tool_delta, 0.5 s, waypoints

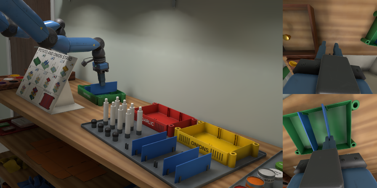R -196 431 1708, 12 99 9, 57 0 -82, 3. L -477 360 1996, 12 99 8, 56 0 -83, 28. Base. Camera 527, 2 27 96, 100 -6 0

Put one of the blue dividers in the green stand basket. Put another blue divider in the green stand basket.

R497500532500500500497 L500500501 B500500500
